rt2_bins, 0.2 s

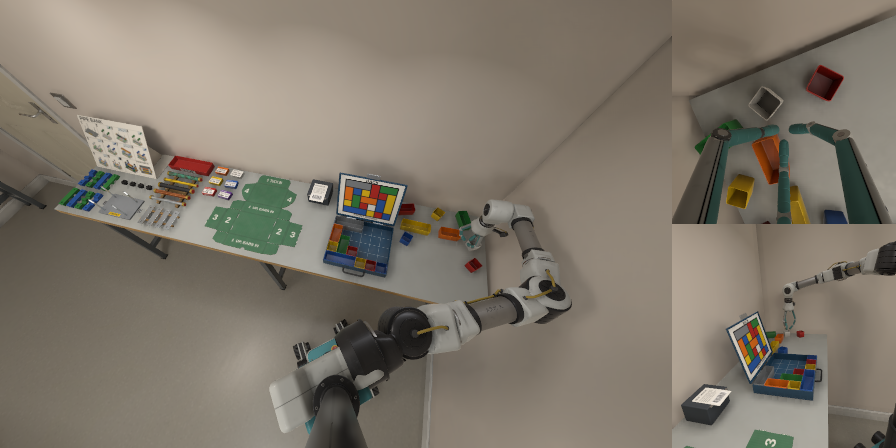R 215 -816 941, 0 -13 -99, -1 99 -13, 18, tips 0 -15 199, 13 8 200, -13 8 200. Base. Head -25 60. Camera 33 -43 1983, 45 -21 -87, -43 -90 -1

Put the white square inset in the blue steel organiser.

0 123 118 124 128 127 116 229 128 128 128 128 128 128 128 128 128 128 128 128 128 128
